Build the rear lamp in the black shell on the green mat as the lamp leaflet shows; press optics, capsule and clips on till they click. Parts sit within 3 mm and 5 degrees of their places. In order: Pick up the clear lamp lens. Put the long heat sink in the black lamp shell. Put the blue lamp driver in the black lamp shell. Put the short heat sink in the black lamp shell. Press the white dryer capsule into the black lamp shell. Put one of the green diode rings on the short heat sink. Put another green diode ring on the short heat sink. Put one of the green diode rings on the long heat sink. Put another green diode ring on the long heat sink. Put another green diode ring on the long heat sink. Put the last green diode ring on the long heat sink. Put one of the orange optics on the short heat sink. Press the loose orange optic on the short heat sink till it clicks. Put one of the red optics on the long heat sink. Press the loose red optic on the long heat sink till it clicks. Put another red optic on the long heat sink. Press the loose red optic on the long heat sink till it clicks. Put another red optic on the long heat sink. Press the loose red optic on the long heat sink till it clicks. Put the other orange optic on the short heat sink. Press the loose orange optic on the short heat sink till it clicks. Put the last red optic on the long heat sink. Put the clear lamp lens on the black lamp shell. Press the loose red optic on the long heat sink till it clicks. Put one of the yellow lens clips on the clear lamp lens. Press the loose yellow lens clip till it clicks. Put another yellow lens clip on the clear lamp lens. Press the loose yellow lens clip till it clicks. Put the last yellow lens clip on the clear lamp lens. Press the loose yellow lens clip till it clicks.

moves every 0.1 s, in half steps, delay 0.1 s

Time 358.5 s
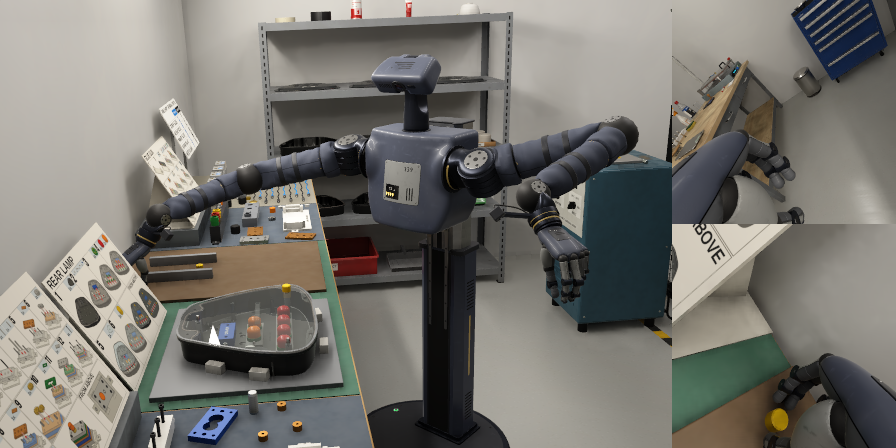C517 R349676689500600500418500442031t515524625i524570626m506570625r491541565l479539559e427614757 L610637569506598482471519594027t515474624i523432626m506433626r490460566l479461560e663571646

hold
Rt500507500i500493500m500495500
hold
Rt500506499i500493499m500495500
Rt500506499i500493499m500495500
Rt500505500i500494500m500495500
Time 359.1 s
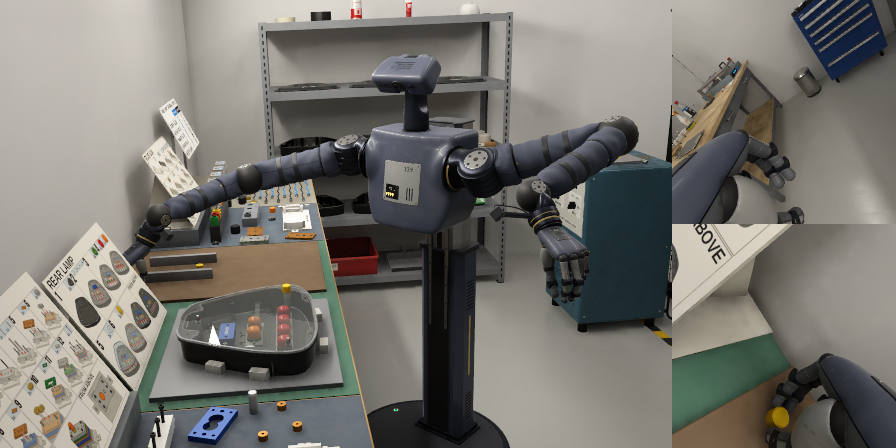C517 R349676689500600500418500442018t515531624i524563626m506565625r491541566l479539559e427614757 L610637569506598482471519594027t515474624i523432626m506433626r490460566l479461560e663571646

Rt500499500i499500500m500495500
Rt501504499i499498499m500498499
Rt502511496i498495498m500497498r500500498l500501498
Rt502513496r499500497l501500497
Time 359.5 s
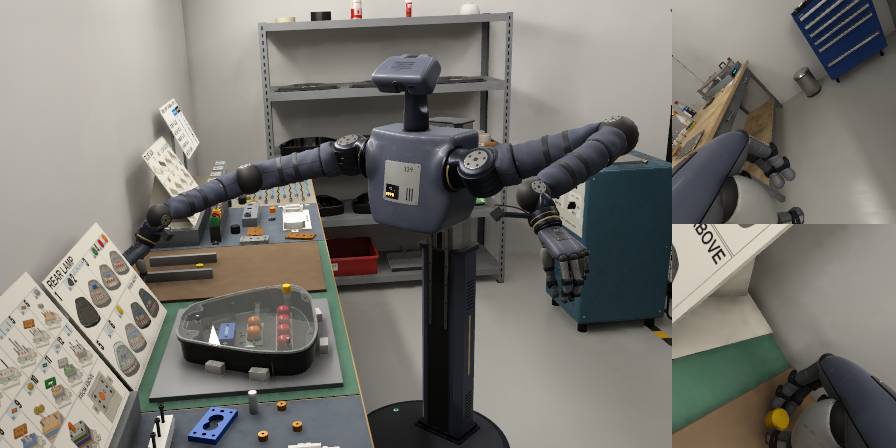C517 R349676689500600500418500442016t515530625i524561626m507562626r491541565l479539559e427614757 L610637569506598482471519594027t515474624i523432626m506433626r490460566l479461560e663571646

Rm499496498l501501497
R500488500t501509497i499494498r500500497l501501497
R500468500i499493498m500495498r500500497
R500444500t500510497l500500498
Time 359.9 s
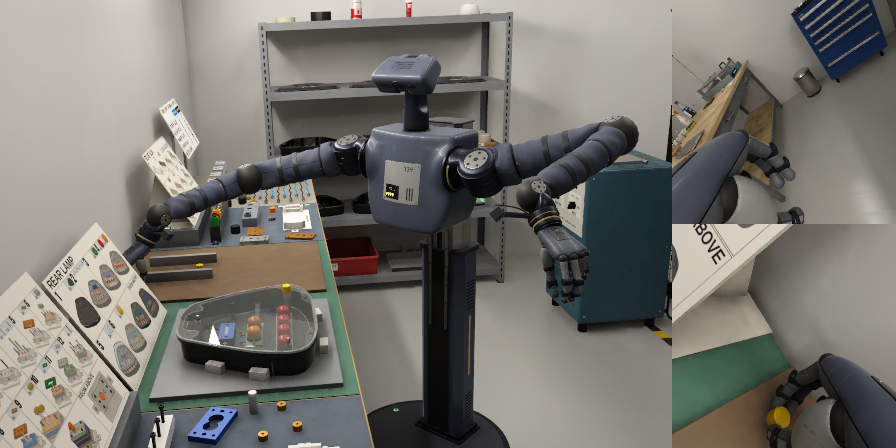C517 R349674689500600500418500442014t515533624i524561626m506562625r490541562l479540555e427613758 L610637569506598482471519594027t515474624i523432626m506433626r490460566l479461560e663571646

R503426500r500500497l500500498e495464515
R513416494l500500498
R526410488t501511497r500501497l500501498
R547426472
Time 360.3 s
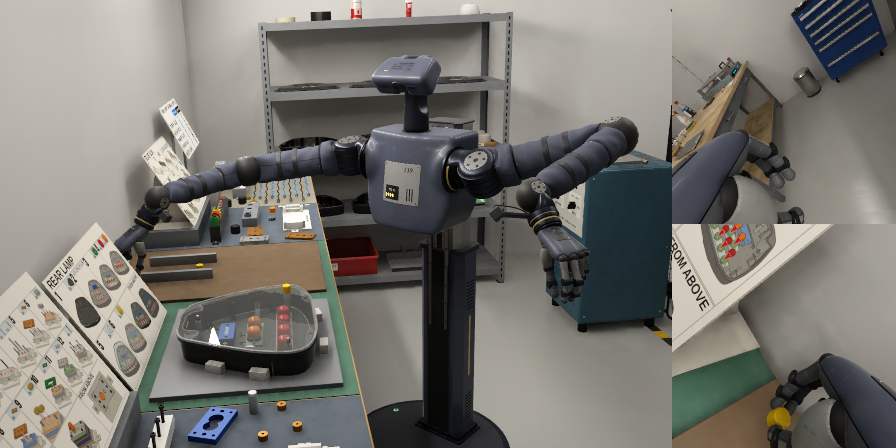C517 R351658689500600500418500442014t514532624i524560626m506562625r490541558l479540553e426605762 L610637569506598482471519594027t515474624i523432626m506433626r490460566l479461560e663572647

R570458458t502512497m499494498l500501499
R581484443t502514496i499493497r500501499l500501499
R579496432i499492497m500493497
R571500423r500501499e495496464
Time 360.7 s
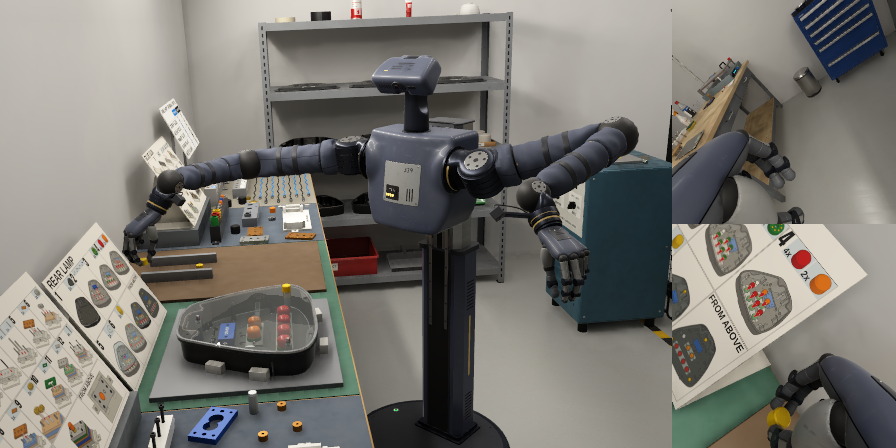C517 R366650679500600500418500442013t514533624i524560625m506562625r490542557l478541551e426604762 L610637569506598482471519594027t515474624i523432626m506433626r490460566l479461560e663572647

R564502415t502514496e495498449
R560500411e497496442
R557500411
R556500409
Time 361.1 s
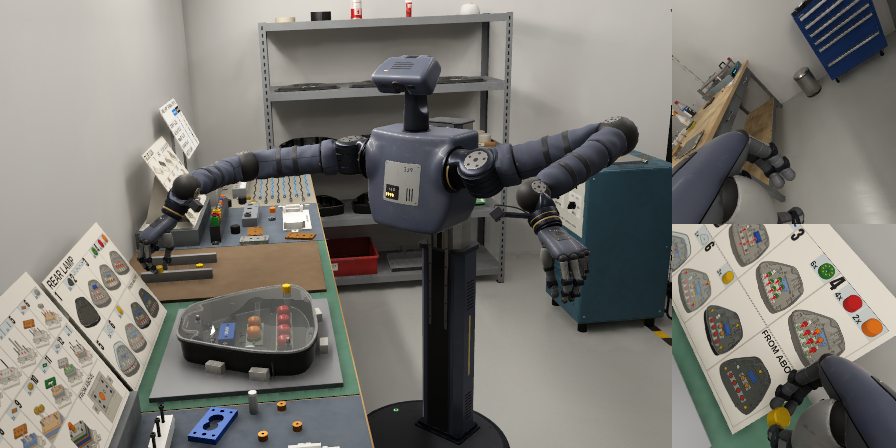C517 R380650660500600500418500442013t514533624i524560625m507562625r490543556l478542551e425603750 L610637569506598482471519594027t515474624i523432626m506433626r490460566l479461560e663572647

R555500410
R556500412
R557500411
R557500411e520498419
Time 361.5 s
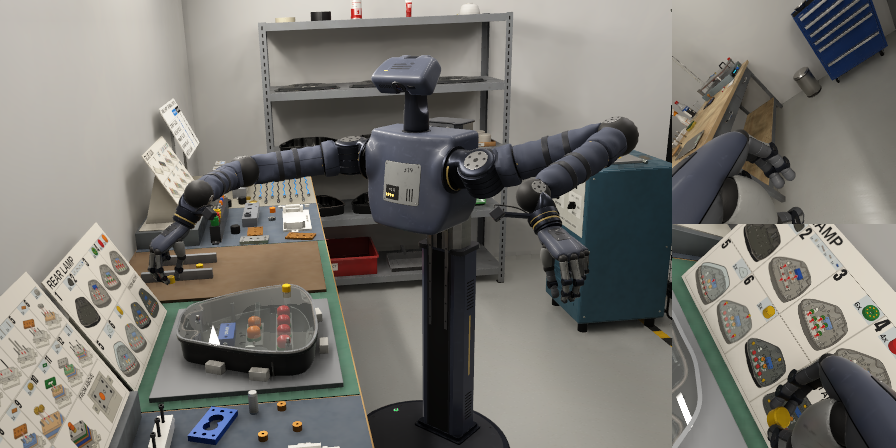C517 R394650639500600500418500442013t514533624i524560625m507562625r490543556l478542551e427604733 L610637569506598482471519594027t515474624i523432626m506433626r490460566l479461560e663572647

R555498410e526494420
R551500416e530496424
R548504427e531500428
R538508440e528502441
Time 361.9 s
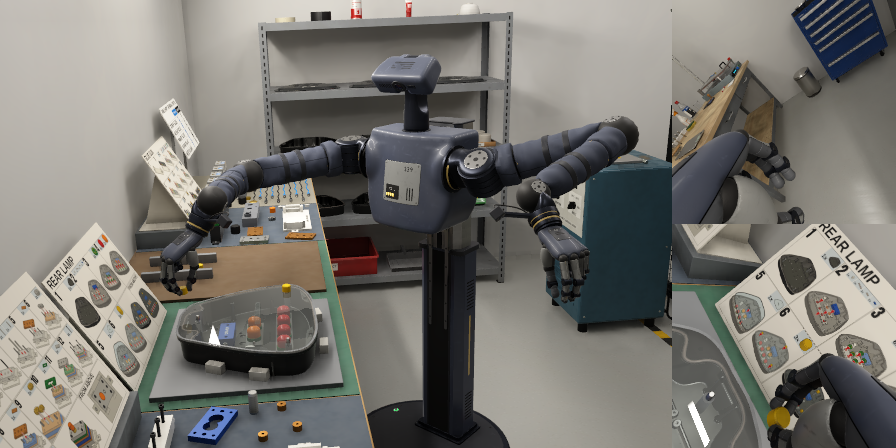C517 R405650621500600501418500442013t514533624i524560625m507562625r490543556l478542551e434603716 L610637568506598482471519594027t515474624i523432626m506433626r490460566l479461560e663571646

R527510455e523500456
R517508474e515504474
R508502491e506506492
hold
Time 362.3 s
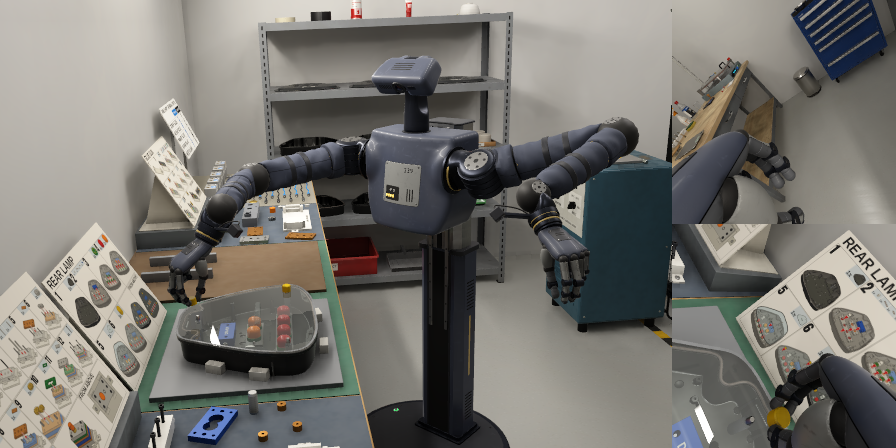C517 R410652614500600501418500442013t514533624i524560625m507562625r490543556l478542551e437604709 L610637568506598482471519594027t515474624i523432626m506433626r490460566l479461560e663571647

R498502501
hold
hold
R511514491
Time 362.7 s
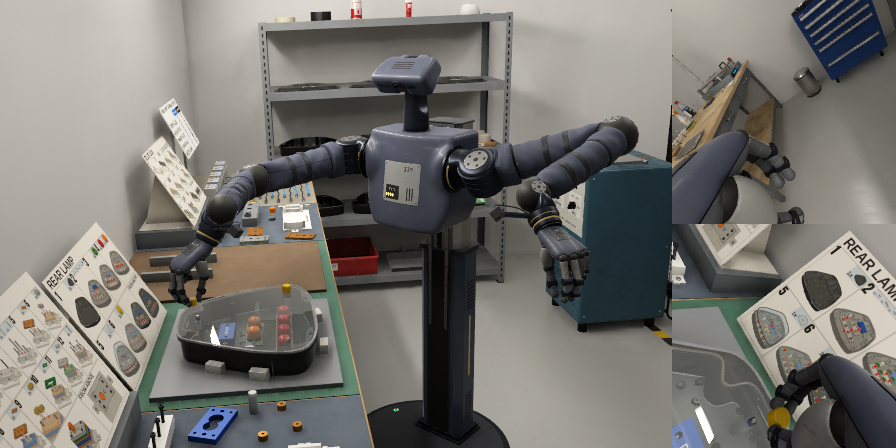C517 R409652614500600500418500442013t514533624i524560625m507562625r490543556l478542551e437604709 L610637568506598482471519594027t515474624i523432626m506433626r490460566l479461560e663572647

R520526483
R517526486
R506518495
R500514500t503515496
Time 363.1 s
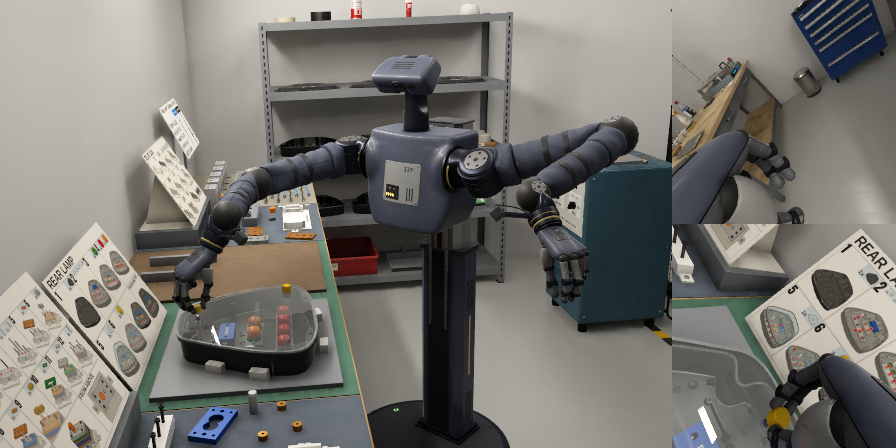C517 R412656611500600500418500442013t514533624i524560625m507562625r490543556l478542551e439607707 L610637568506598482471519594027t515474624i523432626m506433626r490460566l479461560e663572647

R498512501
R498510501
R500508500
R500508500
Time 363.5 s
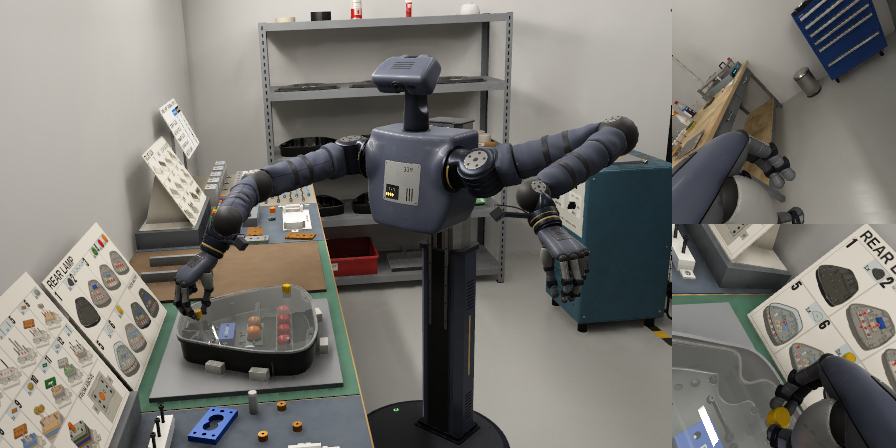C517 R412659612500600500418500442013t515533624i524560625m507562625r490543556l478542551e439608707 L610637569506598482471519594027t515474624i523432626m506433626r490460566l479461560e663572647

R500506500
R500504500
hold
hold
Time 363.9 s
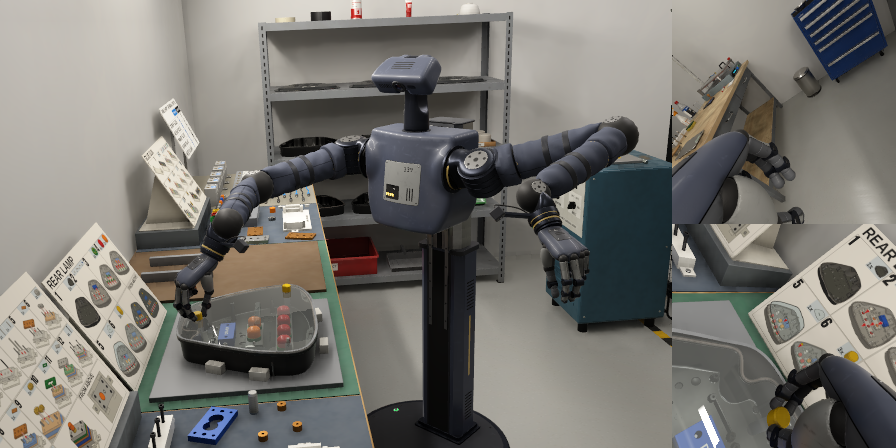C517 R412660612500600500418500442013t515533624i524560625m507562625r490543556l478542551e439609707 L610637569506598482471519594027t515474624i523432626m506433626r490460566l479461560e663572647

Rt501508498i499496499m500497499
Rt500499500i500499500m500499500
Rt500499500i500502500m500502500
Rt500498500i500503500m500503500
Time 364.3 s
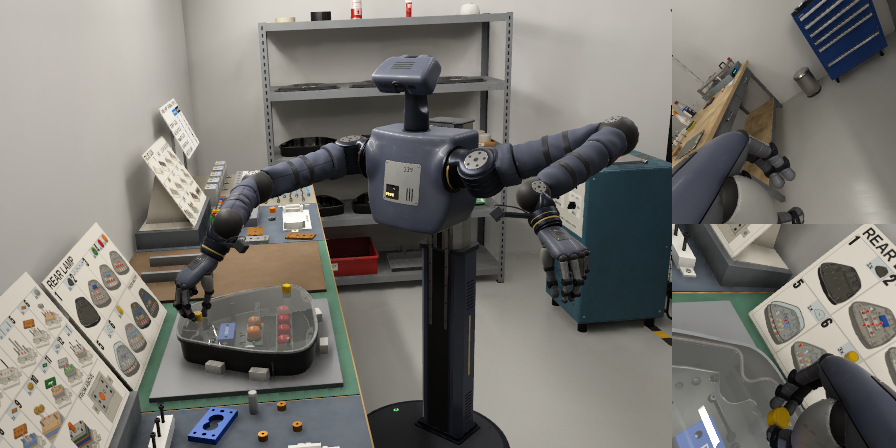C517 R412660612500600500418500442016t515531625i525560625m507562625r490543556l478542551e439609707 L610637569506598482471519594027t515474624i523432626m506433626r490460566l479461560e663572647

Rt500497500i500504500m500504500
Rt500496500i500504500m500504500
Ri500503500m500502500r500499502l500499501
Rr500497503l500499503
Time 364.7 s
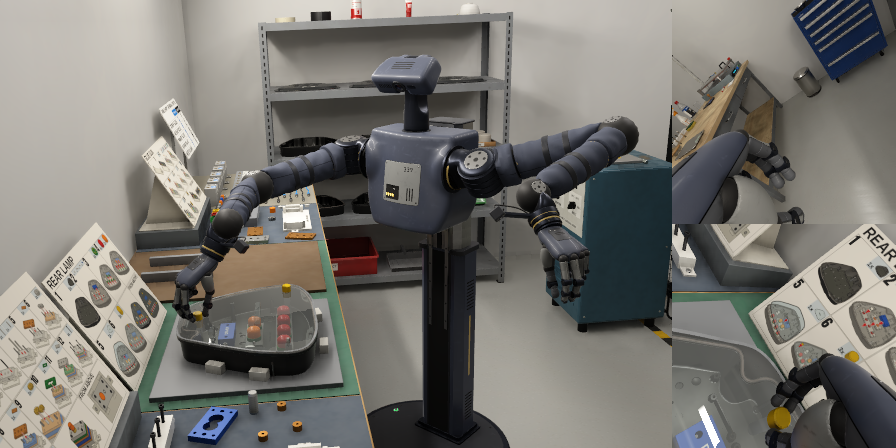C517 R412660611500600500418500442024t514527625i525566625m507567625r490542556l478541551e439609707 L610637568506598482471519594027t515474624i523432626m506433626r490460566l479461560e663572647

Ri499501500r500498506
Rr500499504l501499505
R498492501r500500503
R497480500r500500502l500500503
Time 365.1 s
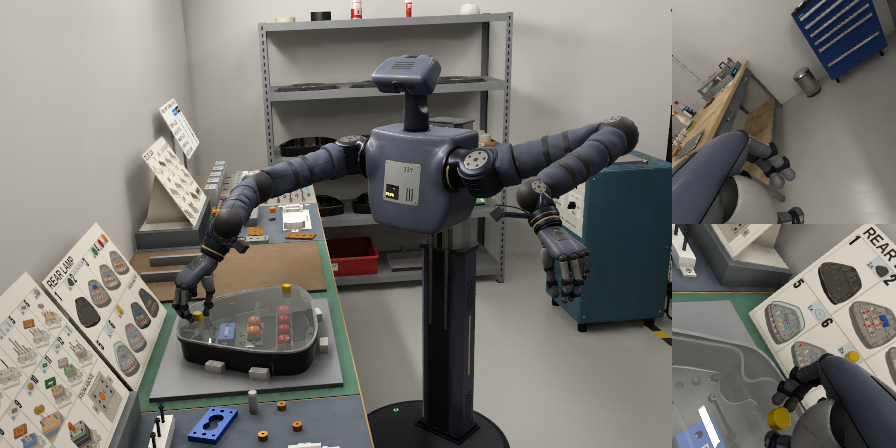C517 R412660611500600500418500442025t514527625i524566625m507567625r490540562l478540556e439608707 L610637568506598482471519594027t515474624i523432626m506433626r490460566l479461560e663572647

R492474497r500500502l500500502
R484478490r500500502
R480488489r500500502
R481500487r500500502l500500501
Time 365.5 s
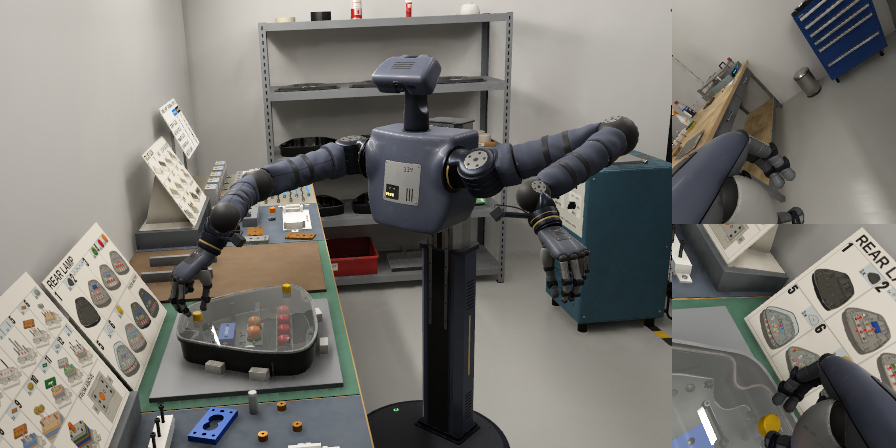C517 R409655610500600500418500442025t514527625i524566625m507567625r490540565l478540558e441606704 L610637569506598482471519594027t515474624i523432626m506433626r490460566l479461560e663572647

R486510491
R493520495l501499501
R497526500t501500500e503508500
R498534501t501501500e501508502
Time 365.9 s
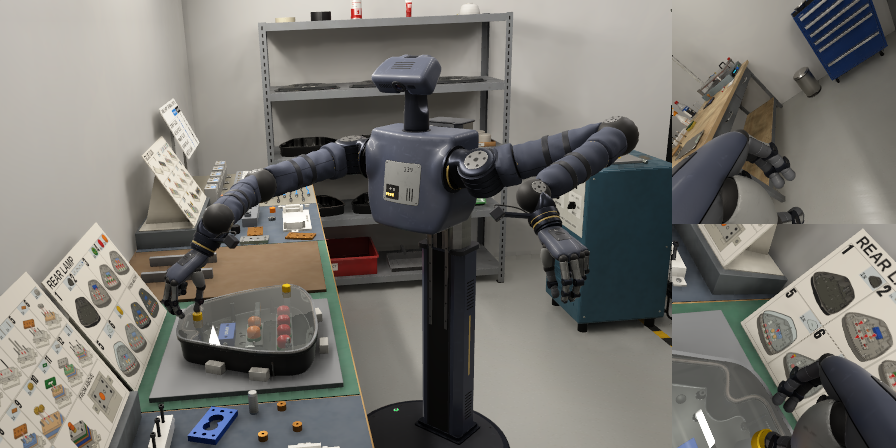C517 R408656608500600500418500442026t514526624i524566625m507567625r490540566l479539560e442607702 L610637569506598482471519594027t515474624i523432626m506433626r490460566l479461560e663572646

R497536500
Rt502501500
R494526500
R496508501t503500500
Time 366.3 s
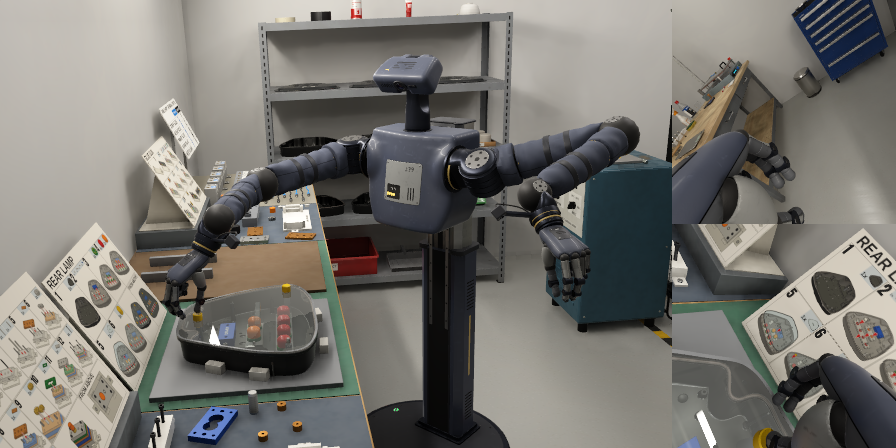C517 R408657609501600500418500442025t513527624i524566625m507567625r490540566l479539560e442606702 L610637569505598482471519594027t515474624i523432626m506433626r490460566l479461560e663572647

R500498503t503500501
R508492506t503500501
R518492511
R522498516t499500500
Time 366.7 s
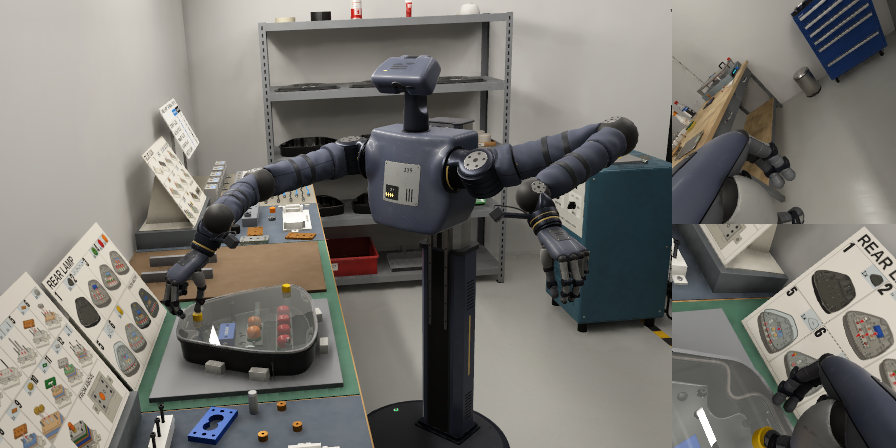C517 R409656609501600501418501442025t516527625i524566625m507567625r490540566l479539560e440606705 L609637568506598482471519594027t515474624i523432626m506433626r490460566l479461560e663572647

R517508514
R507518508
R500522500
R500518500
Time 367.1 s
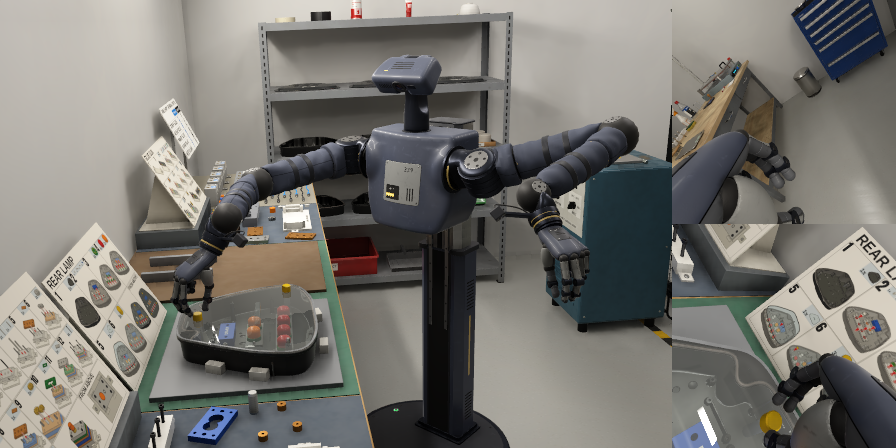C517 R412658612500600500418500442025t515527625i524566625m507567625r490540566l479539560e439608707 L610637569506598482471519594027t515474624i523432626m506433626r490460566l479461560e663572647

R500510500
hold
hold
hold
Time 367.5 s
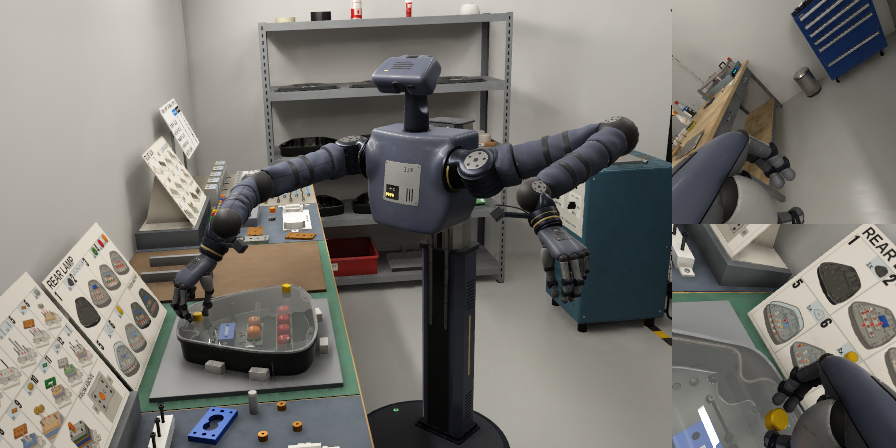C517 R411660611500600500418500442025t515527625i524566625m507567625r490540566l479539560e439608707 L610637569506598482471519594027t515474624i523432626m506433626r490460566l479461560e663572647

Rt500506500i500495500m500496500
hold
Rt500503500i500495500m500496500
Rt500500499i500495500m500496500
Ri500499500m500496500
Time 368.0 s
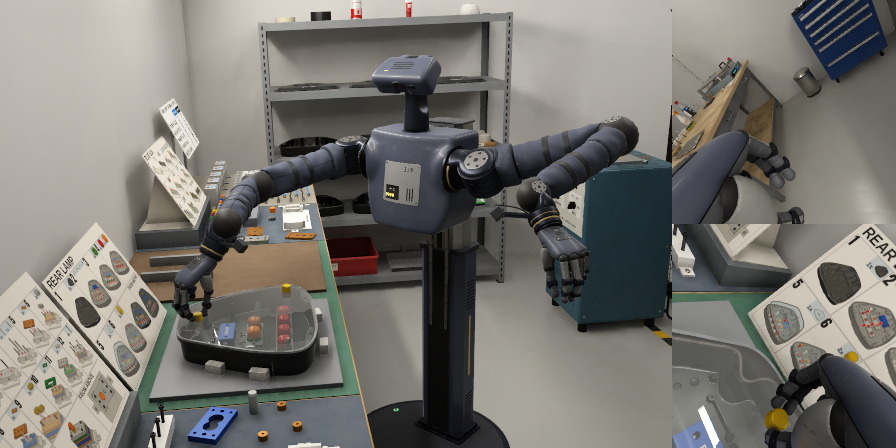C517 R412660612500600500418500442018t515529625i524562626m507563625r490540566l479539560e439608707 L610637569506598482471519594027t515474624i523432626m506433626r490460566l479461560e663572647

Rm500496500
Rm500495500
Rt500504499i500497499m500499499
Rt501512497i499493498m499496498r500501498l500500498
Rt502519495i498490497m499493496r500500497l500500497
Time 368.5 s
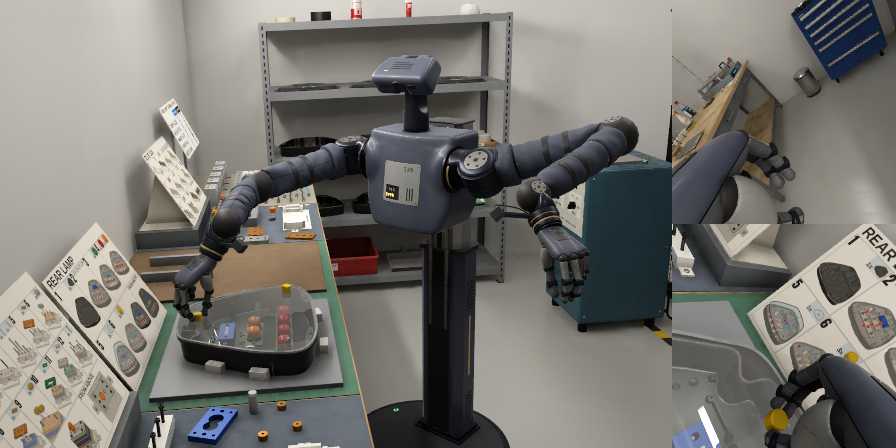C517 R411660611500600500418500442017t515528624i524560625m507560625r490540566l479539560e439608707 L610637568506598482471519594027t515474624i523432626m506433626r490460566l479461560e663572647

R501498502i498492498
R501494502t501513496i499494498m500495497r500500497l501500497
R500492500i499493498r500500497
Rm500494497r500500497l501501498
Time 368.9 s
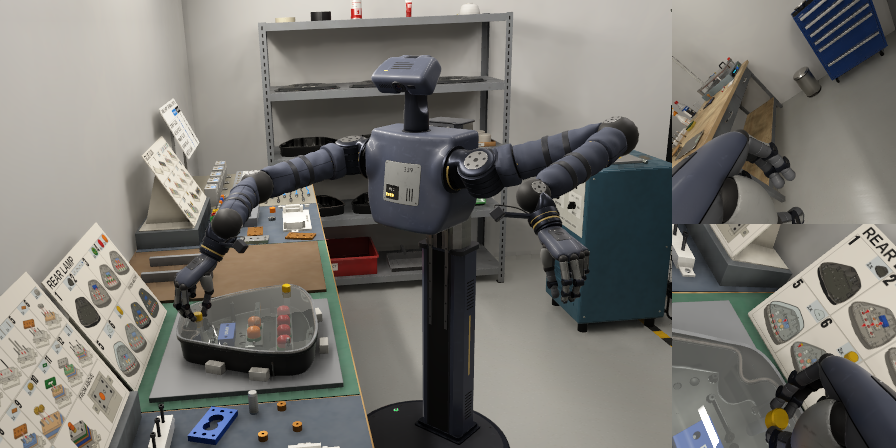C517 R412660611500600500418500442015t515530624i524560626m506560625r491540562l479539556e439608707 L610637568506598482471519594027t515474624i523432626m506433626r490460566l479461560e663572647

R500492500t501515496i499492497m500493497r500500497l500500498
Rt501517495i498491497m500492497l500500498
Rt501519494m499491496r499501497l500500498
R500494500t501510497i499495498m499496498r500500499l500500499
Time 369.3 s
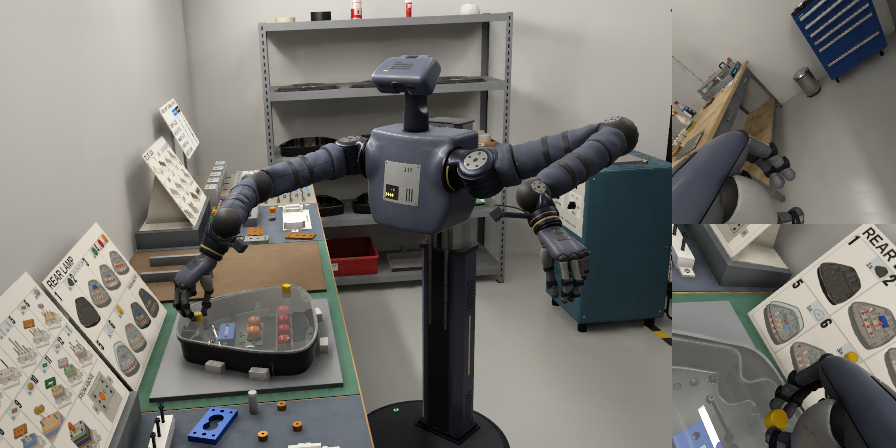C517 R412660611500600500418500442014t515530624i524559625m507559625r491540559l479539553e439608707 L609637568506598482471519594027t515474624i523432626m506433626r490460566l479461560e663572647

R500498500t500500499i501500500m500501500r500500501l500500501
Rt500498500i500502500m501502500
Rt500498500i500503500m501503500
R501500502t500497500i500504500m500504500
Rt500494500i500509500m500508500r500500502l500500502
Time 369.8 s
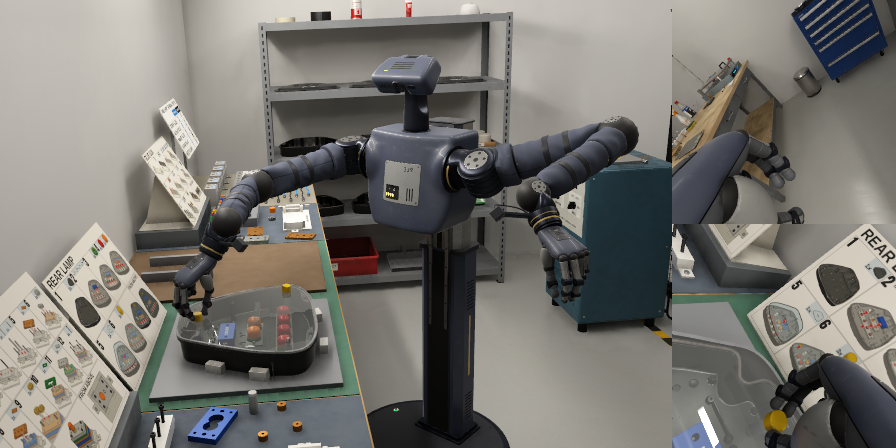C517 R412659611500600500418500442021t515527624i524562625m507563625r491540559l479539554e439608706 L610637569506598482471519594027t515474624i523432626m506433626r490460566l479461560e663572647

R499492508t500496500r500500503l500500503
R496474520t500499500r500500504l500500503
R491466542r499501503l500500503
R487472567r499500503e462486570
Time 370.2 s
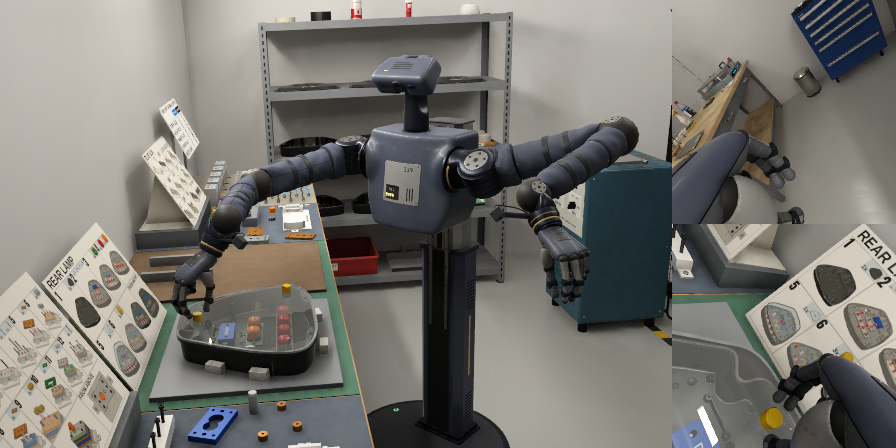C517 R411656614500600500418500442031t515523624i524570625m507569625r491540563l479539557e436606711 L610637568506598482471519594027t515474624i523432626m506433626r490460566l479461560e663572647

R482484589r500500502l500500502e457486590
R479492601r500500502
R480498605
R480498605
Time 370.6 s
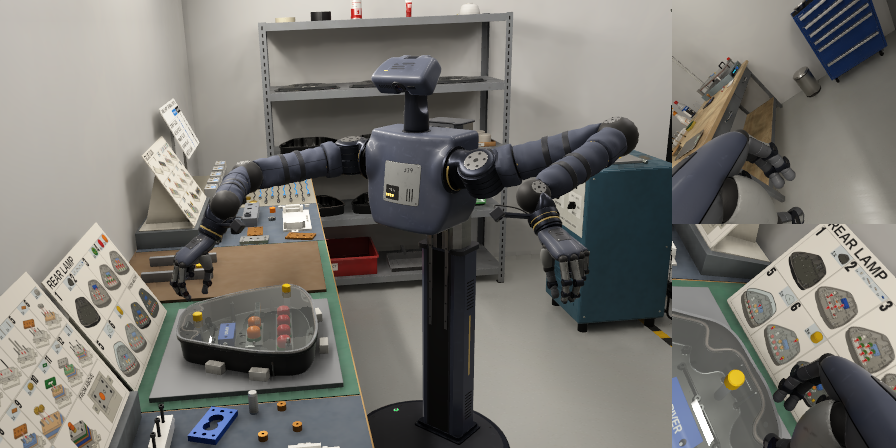C517 R406652636500600500418500442031t515524624i524570625m507569625r490540566l478539559e428605732 L610637569506598482471519594027t515474624i523432626m506433626r490460566l479461560e663572647

R480500605
R480500605
R480502605e497492600
R480504605e504488602
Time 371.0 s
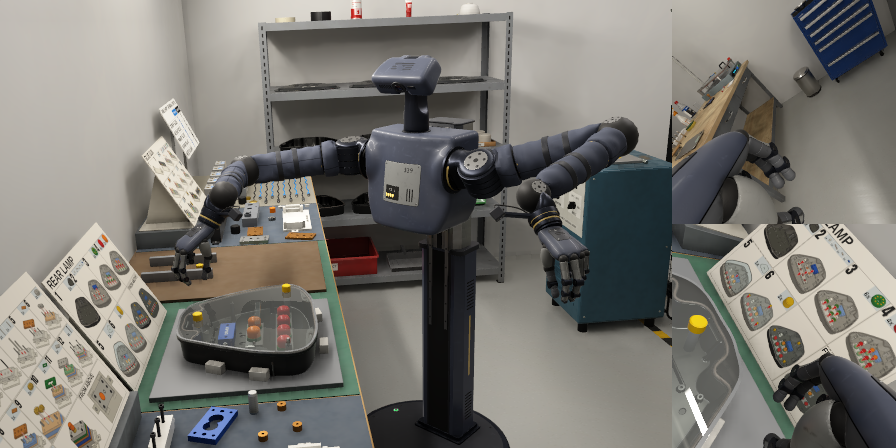C517 R402653659500600500418500442031t515524624i524570625m507569625r490540566l478539559e425605755 L610637569506598482471519594027t515474624i523432626m506433626r490460566l479461560e663572647

R480506605
R480508605
R478508603
R478510603
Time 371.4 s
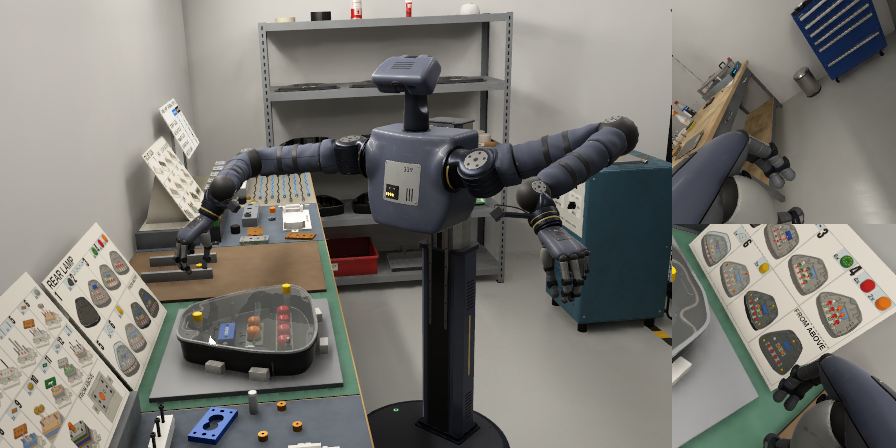C517 R398654679500600500418500442031t515524624i524570625m507569625r490540566l478539559e429603776 L610637569506598482471519594027t515474624i523432626m506433626r490460566l479461560e663572647

R480512605
R480514605
R478514603
R480514602
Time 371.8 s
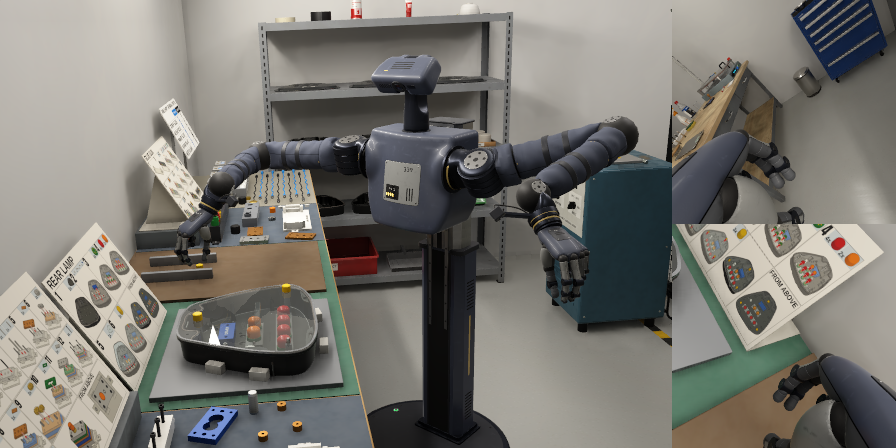C517 R393657701500600500418500442031t515524624i524570625m507569625r490540566l478539559e437601795 L610637569506598482471519594027t515474624i523432626m506433626r490460566l479461560e663572647

R478512603
R480512605
R480512599
R482512589
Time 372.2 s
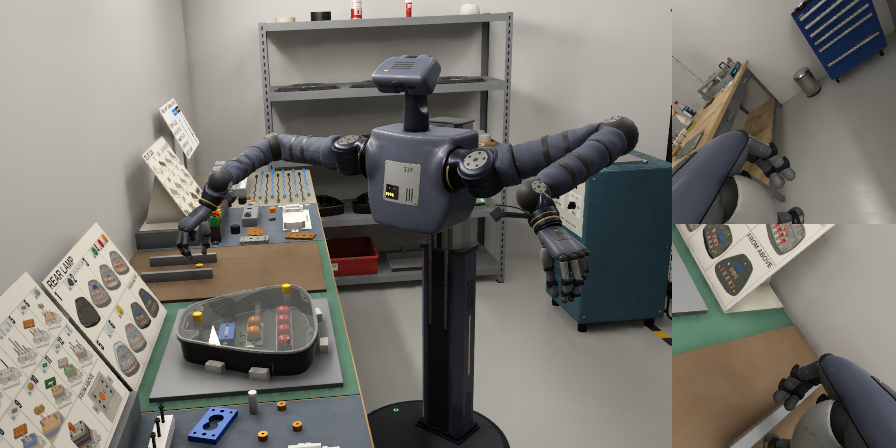C517 R389659724500600500418500442031t515524624i524570625m507569625r490540566l478539559e448596809 L610637569506598482471519594027t515474624i523432626m506433626r490460566l479461560e663572647

R485510574e534492536
R489508557
R492504536
R497502515
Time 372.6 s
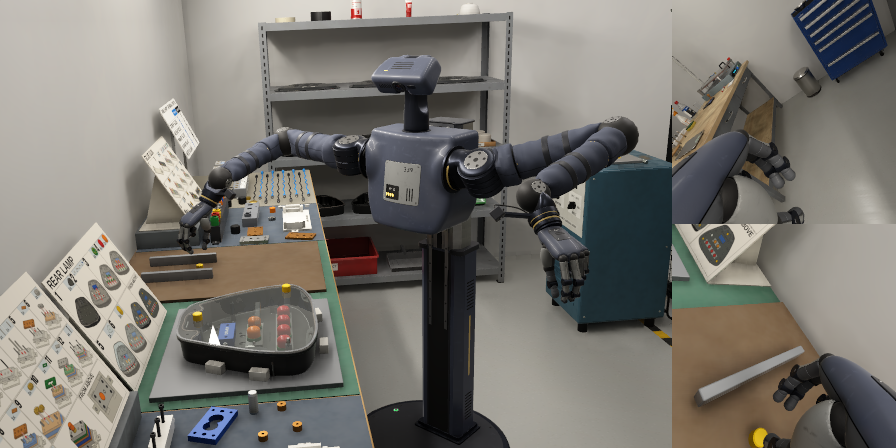C517 R386661739500600500418500442031t515524624i524570625m507569625r490540566l478539559e454595815 L610637569506598482471519594027t515474624i523432626m506433626r490460566l479461560e663572647

R500500503
hold
hold
R502520499
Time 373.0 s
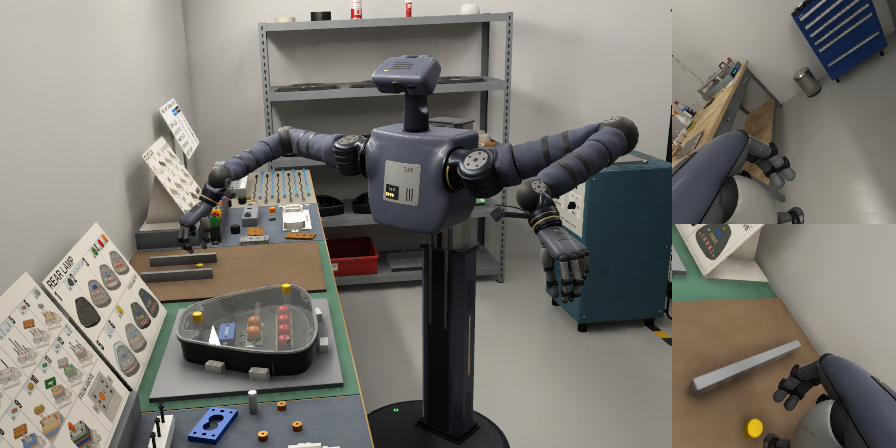C517 R386661740500600500418500442031t515524624i524570625m507569625r490540566l478539559e454595815 L610637569506598482471519594027t515474624i523432626m506433626r490460566l479461560e663572647

R502542499
R500552500499500498500
R500552500
R500544500
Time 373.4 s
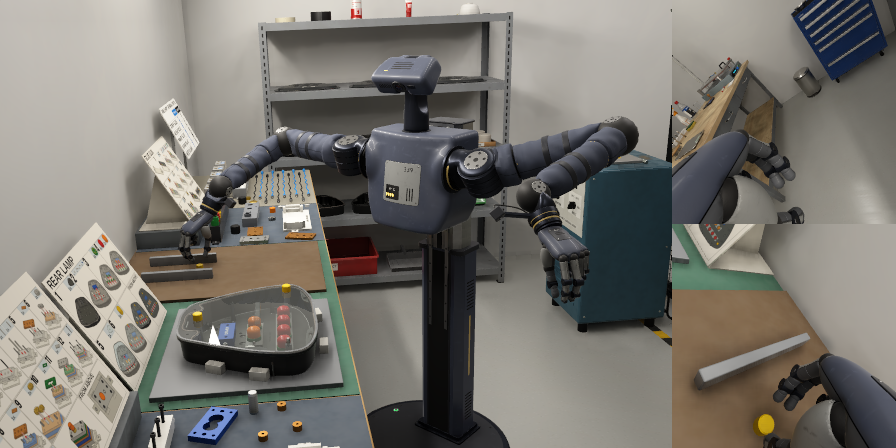C517 R386673739501600500418501442031t515524624i524570625m507569625r490540566l478539559e452595813 L610637569506598482471519594027t515474624i523432626m506433626r490460566l479461560e663572647

R500532500
R500516500
hold
hold
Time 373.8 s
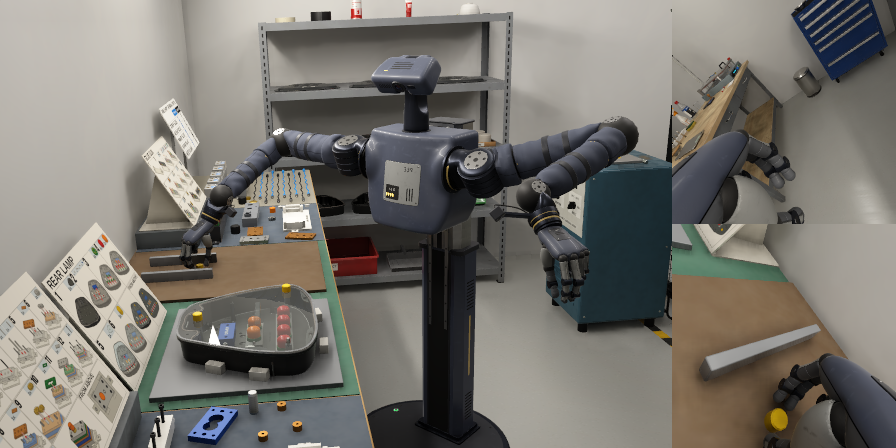C517 R386676739501600500418500442031t515524624i524570625m507569625r490540566l478539559e451596812 L610637569506598482471519594027t515474624i523432626m506433626r490460566l479461560e663572647

Rt500504500i500496500m500497500
Ri500495500m500496500
Rt500504500i500495500m500496500
Rt500504500i500495500m500496500
Ri500495500m500496500
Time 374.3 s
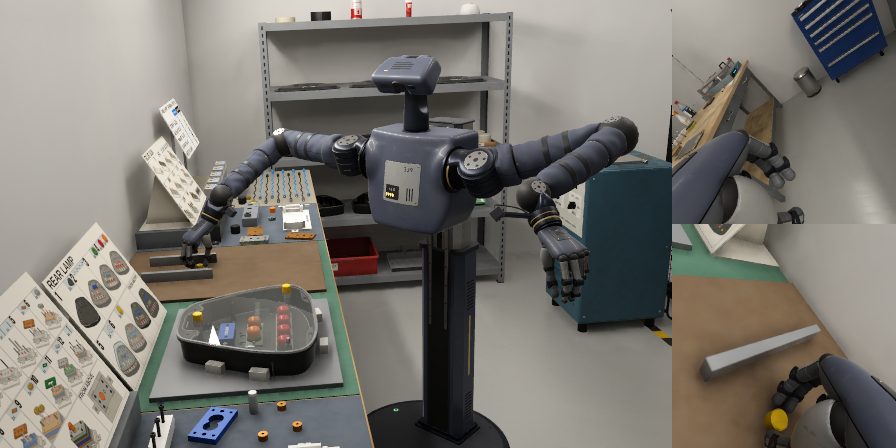C517 R386676739501600500418500442022t515528624i524565625m507565625r490540566l478539559e451596812 L610637569506598482471519594027t515474624i523432626m506433626r490460566l479461560e663572647

Rt500503500i500495500m500496500
Rt500501500i500494500m500495500
Rt500499500i499499500m499500500
Rt501507499i499497499m500499499r500500499
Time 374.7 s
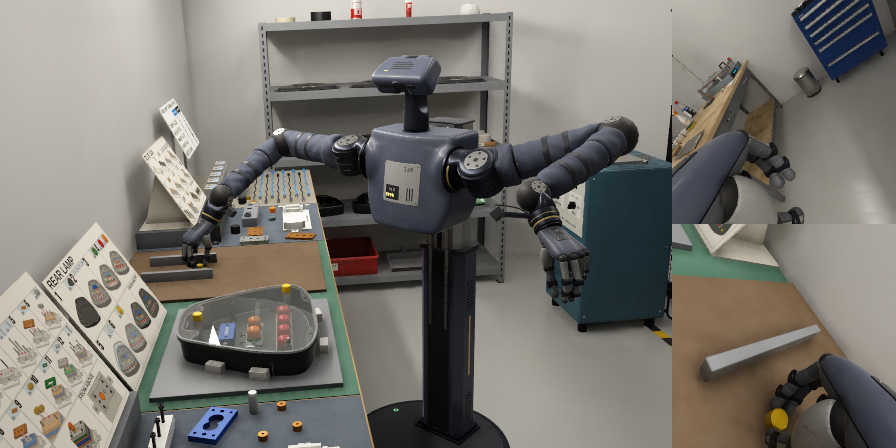C517 R386676739501600500418500442017t515528625i524560626m506561625r490540566l478539559e451596812 L610637569506598482471519594027t515474624i523432626m506433626r490460566l479461560e663572647

Rt501514496i499496498m500497498r500500497l501500497
R500498500t502517495i499493497m500494497
R500480500i498492497m499493497r500500497
R500456500i498490497m499492497r500500497l501501498
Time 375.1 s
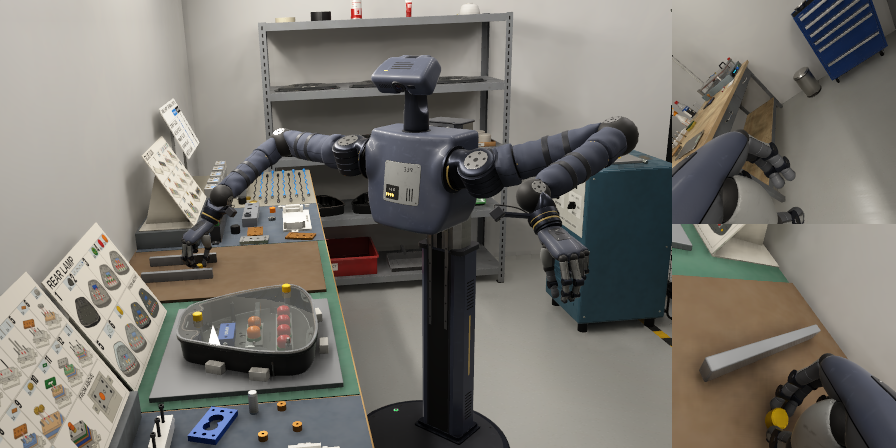C517 R386674739501600500418500442014t515532624i524561625m506561625r490540563l479539557e451596812 L610637569506598482471519594027t515474624i523432626m506433626r490460566l479461560e663572647

R503432497501500502500l501501498
R506418489r500500497l500500498
R515416466l500500498
R527424442500498500500m500494498r500501497l500500498
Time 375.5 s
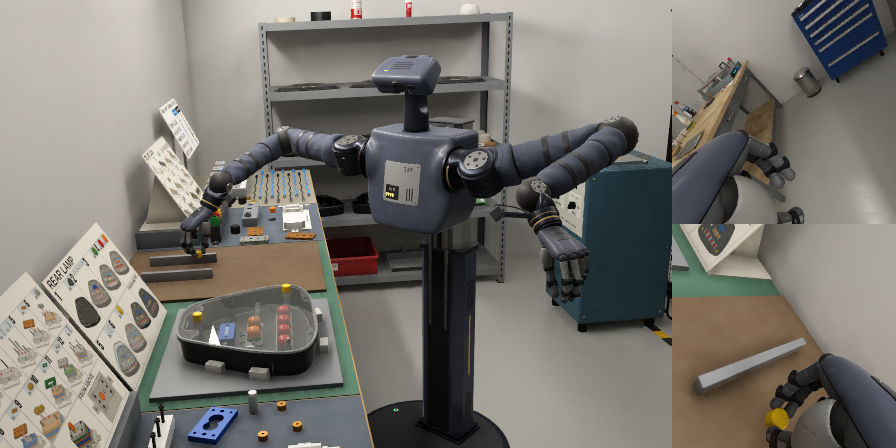C517 R387660738500600500418500442014t515531624i524560626m506560624r490540560l479540554e453594814 L610637569506598482471519594027t515474624i523432626m506433626r490460566l479461560e663572647

R538446422500494500500
R545470408500492500500r500501498l500501498
R547488401500492500500
R547498401499492498500
